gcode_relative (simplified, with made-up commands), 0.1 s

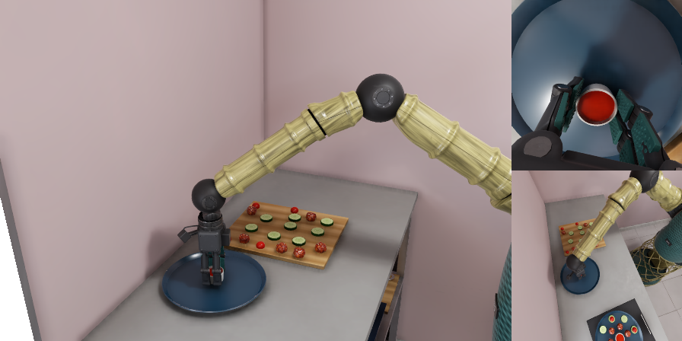R 889 -18 836, -1 0 -100, 24 -97 0, 49. Base. Camera 383 1049 1659, 31 -86 -41, -94 -33 -1

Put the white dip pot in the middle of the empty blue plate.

G91 G1 X-0.3 Y0.5 Z-1.0 A0.0 B0.0 C0.0 S46.4
